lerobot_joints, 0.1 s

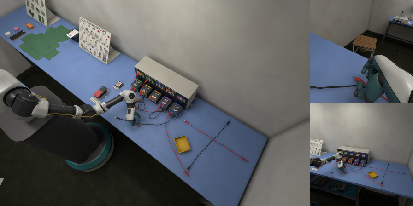R joints 31 21 51 -22 -108 162, 391 -552 44, 8 -48 -87, -98 -19 2, 11, tips 17 28 106, 17 66 108, 6 43 74, -10 41 66, -22 39 59. Torso joints 442. Base. Camera 109 -968 1207, 37 31 -87, 61 -79 -3
{"j1.pos": 30.6, "j2.pos": 20.7, "j3.pos": 50.5, "j4.pos": -21.8, "j5.pos": -108.4, "j6.pos": 161.5, "grip.pos": 12, "thumb_x.pos": 17.4, "thumb_y.pos": 28.3, "thumb_z.pos": 106.3, "index_x.pos": 17.5, "index_y.pos": 65.8, "index_z.pos": 108.1, "middle_x.pos": 6.2, "middle_y.pos": 43.3, "middle_z.pos": 74.0, "ring_x.pos": -9.6, "ring_y.pos": 40.7, "ring_z.pos": 65.7, "little_x.pos": -21.7, "little_y.pos": 39.4, "little_z.pos": 59.0, "t1.pos": 442.1, "forward.pos": 0.0, "left.pos": 0.0, "turn_left.pos": 0.0}

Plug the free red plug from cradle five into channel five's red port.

{"j1.pos": 33.5, "j2.pos": 21.3, "j3.pos": 45.2, "j4.pos": -16.4, "j5.pos": -107.4, "j6.pos": 162.7, "grip.pos": 12, "thumb_x.pos": 17.1, "thumb_y.pos": 27.6, "thumb_z.pos": 106.3, "index_x.pos": 17.2, "index_y.pos": 66.2, "index_z.pos": 107.6, "middle_x.pos": 6.2, "middle_y.pos": 43.6, "middle_z.pos": 74.0, "ring_x.pos": -9.6, "ring_y.pos": 40.8, "ring_z.pos": 65.8, "little_x.pos": -21.3, "little_y.pos": 39.6, "little_z.pos": 58.6, "t1.pos": 442.1, "forward.pos": 0.0, "left.pos": 0.1, "turn_left.pos": 0.0}
